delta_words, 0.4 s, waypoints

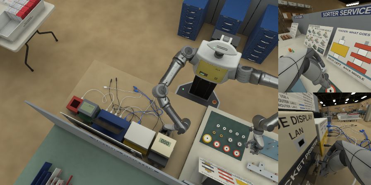R 109 1801 438, -33 78 -53, -85 0 53, 0, tips 18 41 122, 19 61 124, 7 49 67, -11 46 60. L 700 1615 290, -45 84 -29, -54 0 84, 12, tips 16 -31 122, 18 -71 123, 7 -47 80, -11 -43 71. Base. Camera 1838, -5 90 43, 100 5 0

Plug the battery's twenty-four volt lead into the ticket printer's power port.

R left 8 near 11 tipaway 0t504530483i507470478m500500500r500501499 L left 1 down 1 near 1 tipaway 0 open 1t500500500i500500500m500500500r499500500 B500501500
